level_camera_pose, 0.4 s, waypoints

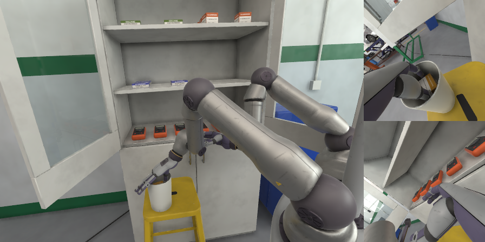R 71 337 782, -98 8 -16, -16 1 99, 90, tips 17 -2 137, 27 104 138, 6 105 138, -17 105 134. L -115 507 668, 0 100 0, 94 0 33, 83, tips 27 -38 140, 27 -104 138, 6 -170 111, -22 -160 106. Camera 1264, -2 28 96, 100 5 0
R518584446402508484484501599090t500500500i500500500m500500500r500500500 L471627417500600500594500533083t500500500i500500500m500500500r500500500

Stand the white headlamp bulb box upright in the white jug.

R518584446402507483483500599090t500499500 L471630417500600500594500533068t501490498i500507501
